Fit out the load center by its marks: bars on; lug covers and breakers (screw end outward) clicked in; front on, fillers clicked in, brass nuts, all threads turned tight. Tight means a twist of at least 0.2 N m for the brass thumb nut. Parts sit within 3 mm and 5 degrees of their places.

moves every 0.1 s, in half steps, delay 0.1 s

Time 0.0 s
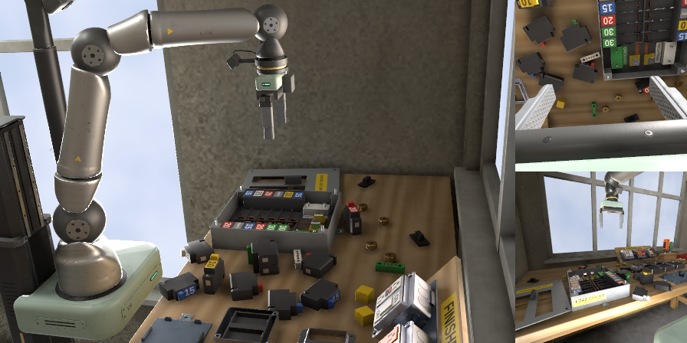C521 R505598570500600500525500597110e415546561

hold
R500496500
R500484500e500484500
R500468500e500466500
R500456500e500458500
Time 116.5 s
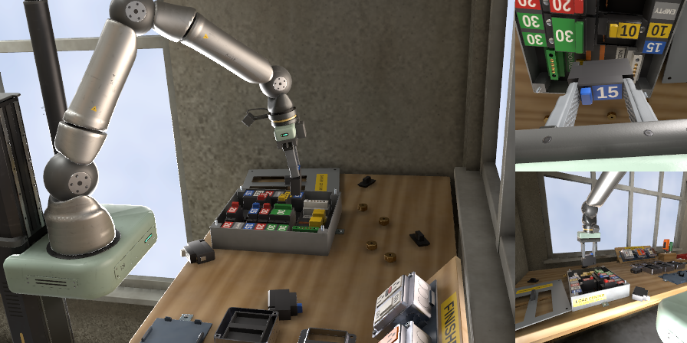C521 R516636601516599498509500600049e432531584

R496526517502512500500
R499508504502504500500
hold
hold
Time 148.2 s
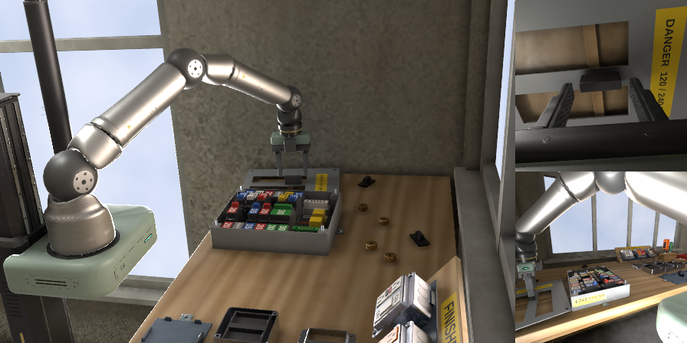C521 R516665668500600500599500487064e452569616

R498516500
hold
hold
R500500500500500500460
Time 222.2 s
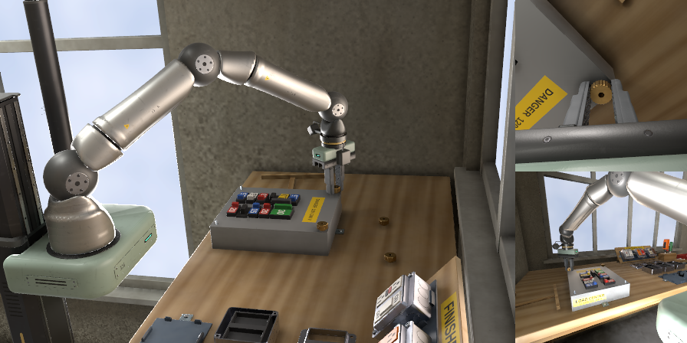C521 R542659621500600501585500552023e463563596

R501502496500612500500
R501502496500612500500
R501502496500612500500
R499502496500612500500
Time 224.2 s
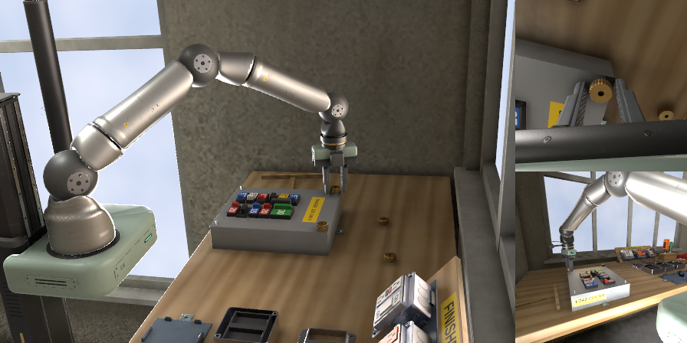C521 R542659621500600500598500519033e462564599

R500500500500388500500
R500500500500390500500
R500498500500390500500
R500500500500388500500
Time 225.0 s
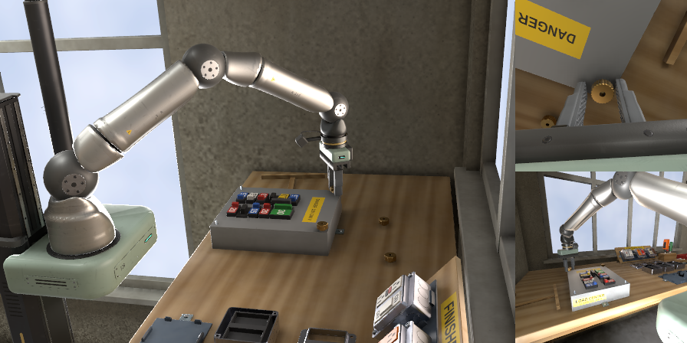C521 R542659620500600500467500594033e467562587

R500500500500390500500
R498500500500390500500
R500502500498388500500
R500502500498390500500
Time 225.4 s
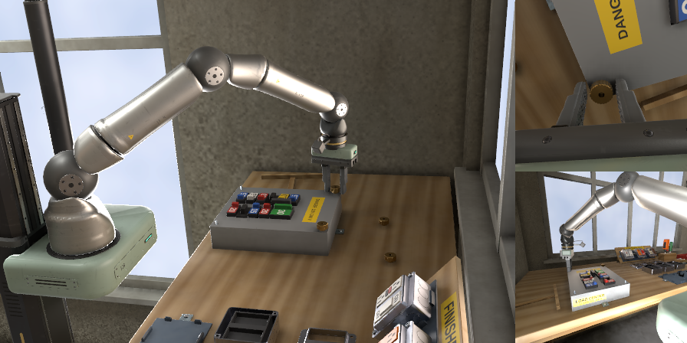C521 R542659620500600500407500537033e469563581

R500500500500394500500
R500498500500412500500
R500500500500438500467
R500502500500468500500
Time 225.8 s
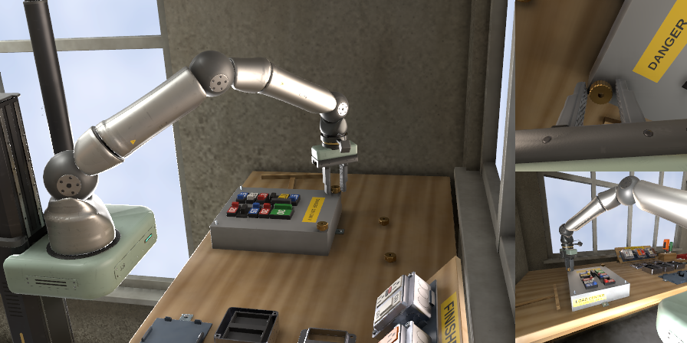C521 R542659621500600499406500466028e472565577

R500502500500490500500
hold
hold
hold
R500502500500526500500
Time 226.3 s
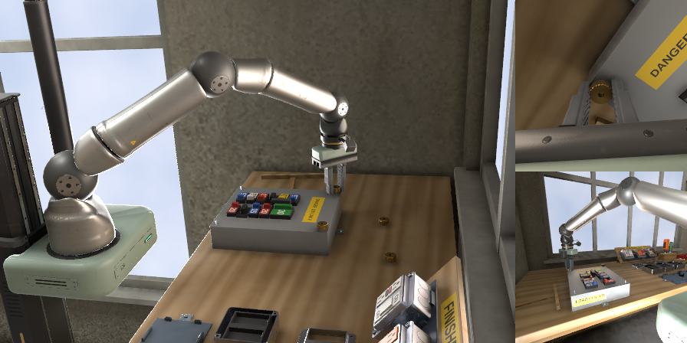C521 R542659621500600499410500457024e472565576

R500502500500556500500
R500502500500584500500
R500502500500604500500
R500502500500614500500
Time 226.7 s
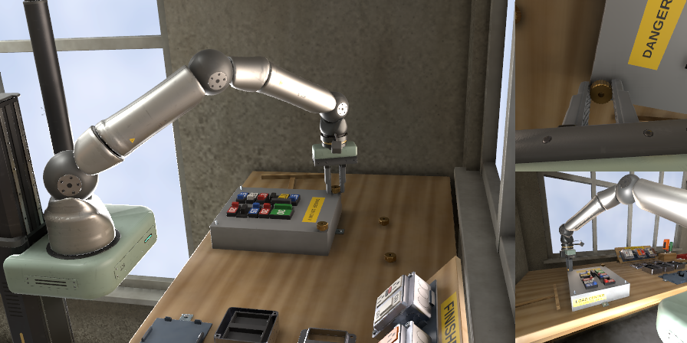C521 R542659620500600500400500505024e471564578

R500502500500616500500
R500502500500616500500
R502502500500616500500
R502502500500616500500
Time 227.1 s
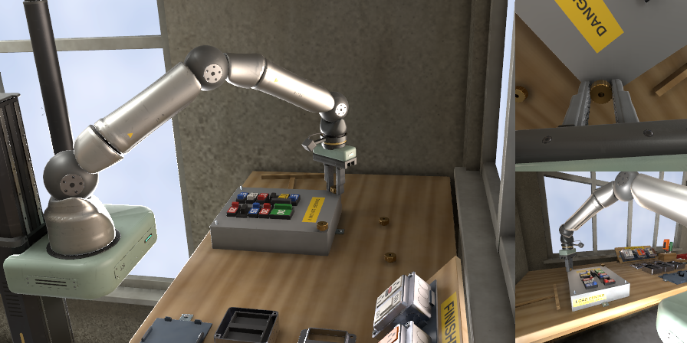C521 R542659621500600500441500580024e468563584

R502502500500616500500
R502502498500616500500
R502502498500614500500
R502502498500616500500
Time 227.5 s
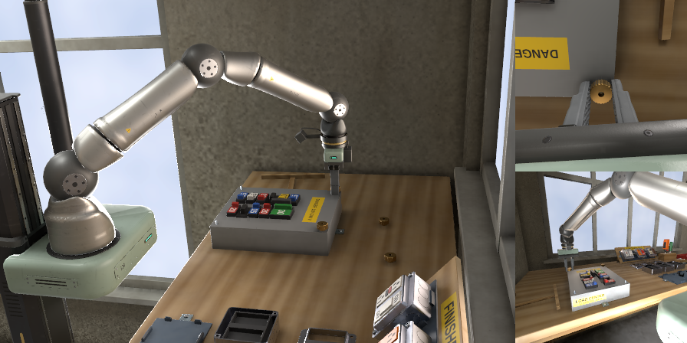C521 R542659621500600500525500597023e466563590

R502502498500616500500
R502502498500614500500
R502502498500616500500
R502502498500616500500
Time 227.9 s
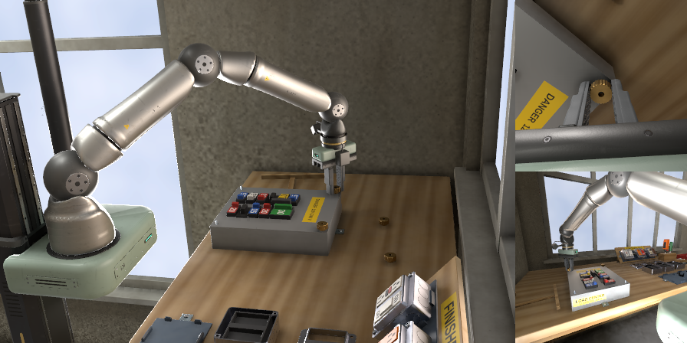C521 R542659621500600501591499542023e463563596

R500502498500612500500
R500502498498592500500
R500502498498568500500
R500502498500540500500
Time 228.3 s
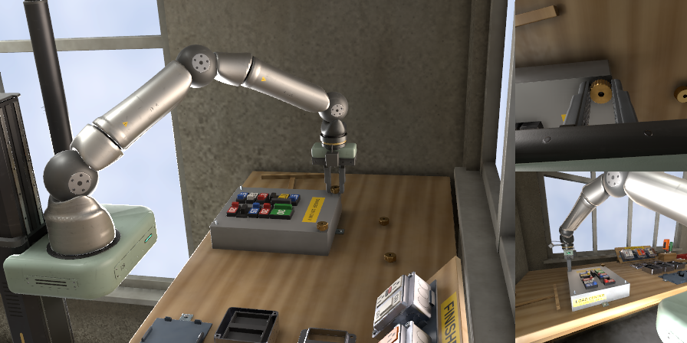C521 R542659621500600500597500475023e461565601

hold
hold
R500502498500504500512
hold
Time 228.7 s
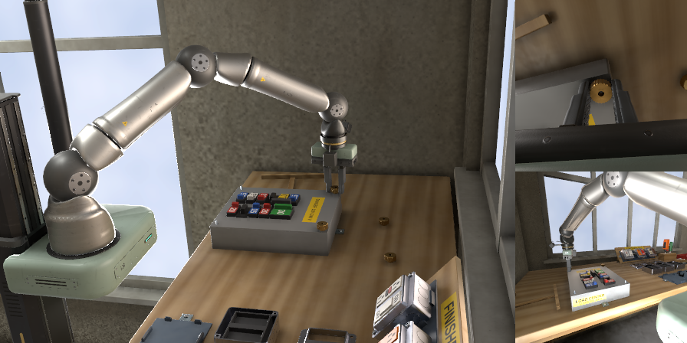C521 R542659621500600500592500460024e460565602

hold
R500500502
R500496500
R502474498500494500500
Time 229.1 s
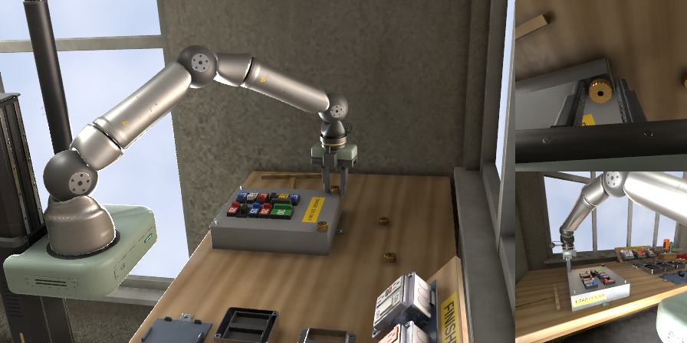C521 R542659620500600500591500458036e461565602

R504454489500484500500
R514462460500460500503
R523480429500432500500
R531498409500416500500
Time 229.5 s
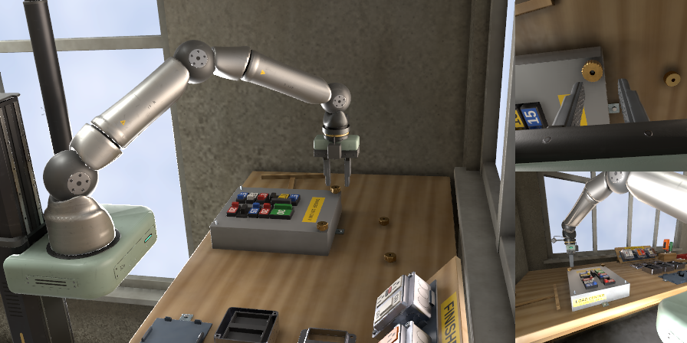C521 R544652614500600500598500480039e460562599

R532508405500410500500e528502443
R534514402500406500500
R534518402500404500500
R534522402500406500500
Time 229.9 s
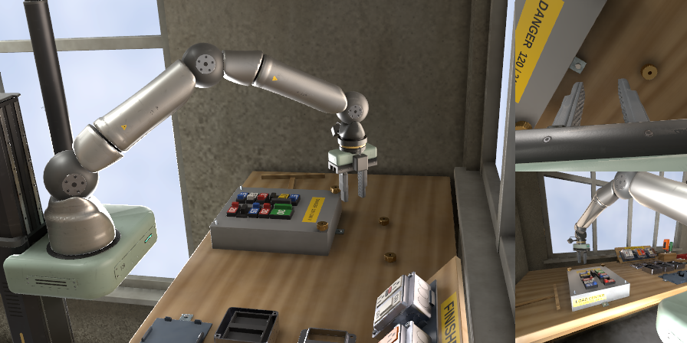C521 R552654593500600501588500548039e467562585

R532524403500406500500
R532526403500406500500
R534528402500406498500
R531532407500410498500
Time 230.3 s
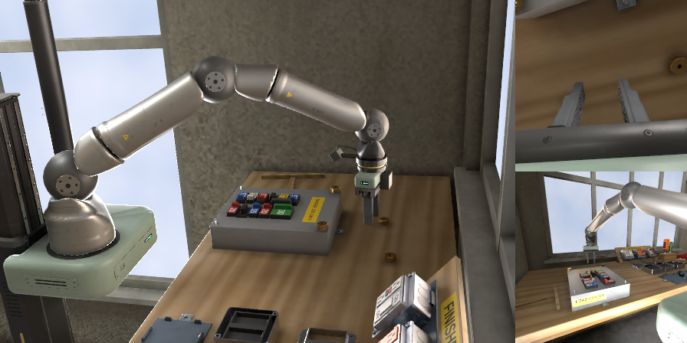C521 R559659571500600501534500594039e474567569

R527530416500418500500
R523528436500436500500
R517524455500456500500
R507512478498478498500
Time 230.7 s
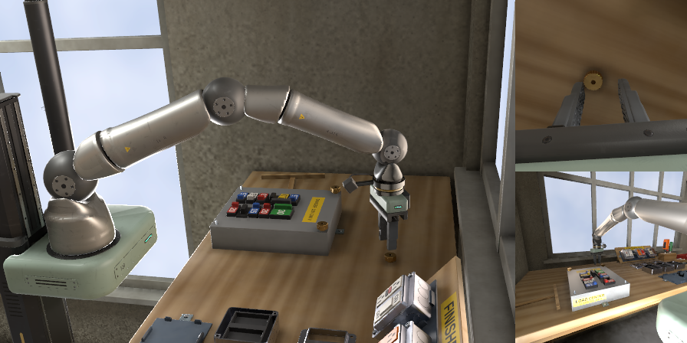C521 R565666555499600501479499598039e479576556

hold
R498500502500500500500
hold
R500502500
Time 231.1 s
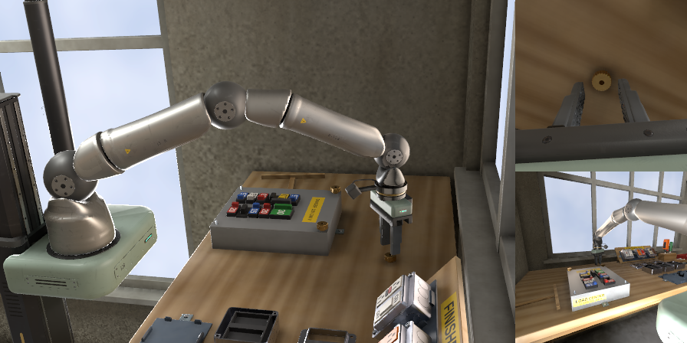C521 R565667553500600500473500596039e480578554

R501516504
R501532504
R500534502
R500526500
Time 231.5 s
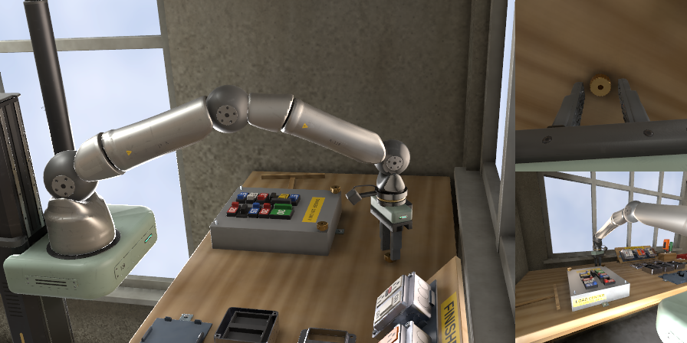C521 R565670553500600500473500596039e481580554

R500514500
hold
hold
R500500500500500500461
hold
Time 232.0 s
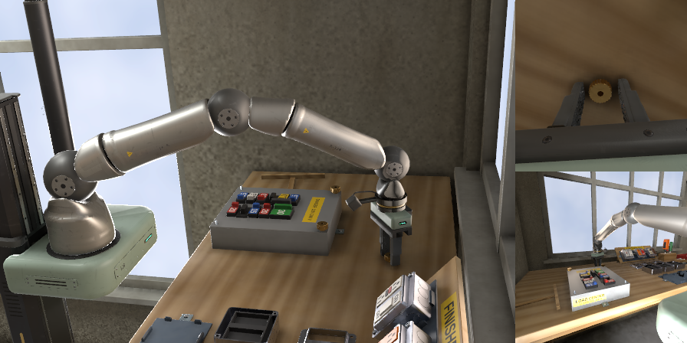C521 R565674553500600500473500596039e481581554

hold
hold
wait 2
R497470503500498500500
R487438505500490500500
